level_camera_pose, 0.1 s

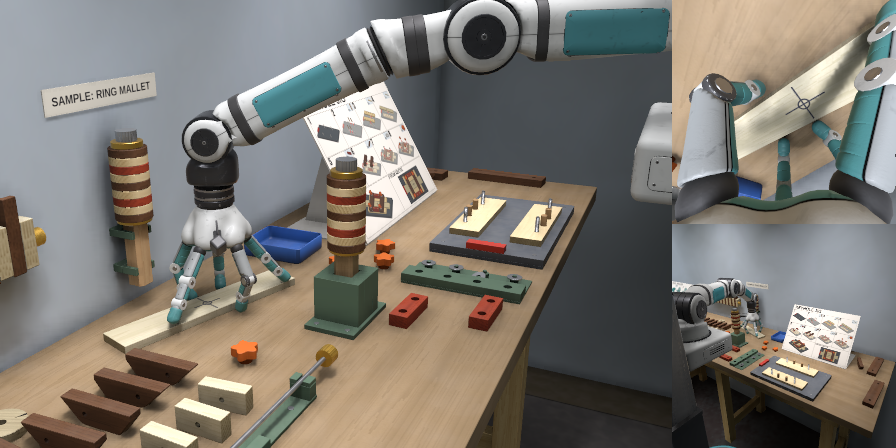R -183 454 997, 1 100 0, -73 0 68, 79, tips 0 -47 147, 112 -37 129, 28 38 146, -28 38 147, -105 -34 136. Base. Camera 1309, 0 32 95, 100 1 0
R454613499501600500427500568079t500500500i500500500m500500500r500500500l500500500 B500500500

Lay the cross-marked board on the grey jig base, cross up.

R454614499500600500427500568077t500501500i500501500m499500500r501500500l494498494
